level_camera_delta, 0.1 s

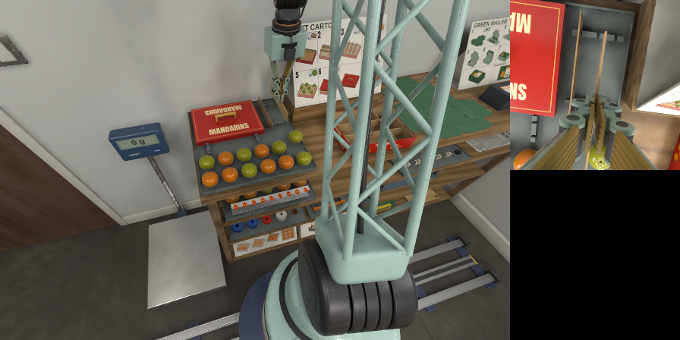R 97 504 767, 0 100 1, 96 0 27, 2. Camera 640, 0 79 61, 100 0 0

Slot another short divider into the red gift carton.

R524495454497502500498
